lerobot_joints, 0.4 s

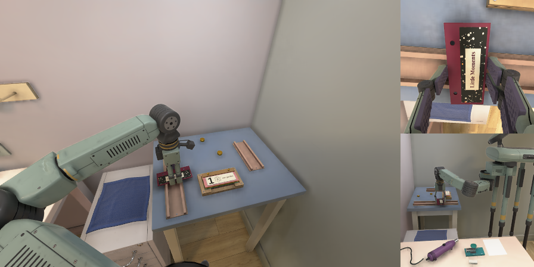R joints -62 98 77 123 76 97 23, 619 -3 33, 0 0 -100, -100 -8 0, 58. Torso joints 556. Base. Camera 241 -20 500, 78 -18 -60, -23 -97 0
{"j1.pos": -61.9, "j2.pos": 97.5, "j3.pos": 77.1, "j4.pos": 122.6, "j5.pos": 76.5, "j6.pos": 96.5, "j7.pos": 23.0, "grip.pos": 48, "t1.pos": 555.7, "forward.pos": 0.0, "left.pos": 0.0, "turn_left.pos": 0.0}

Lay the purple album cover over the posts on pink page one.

{"j1.pos": -58.9, "j2.pos": 101.3, "j3.pos": 72.1, "j4.pos": 121.7, "j5.pos": 70.8, "j6.pos": 98.6, "j7.pos": 19.7, "grip.pos": 41, "t1.pos": 555.7, "forward.pos": 0.1, "left.pos": 0.0, "turn_left.pos": 0.0}
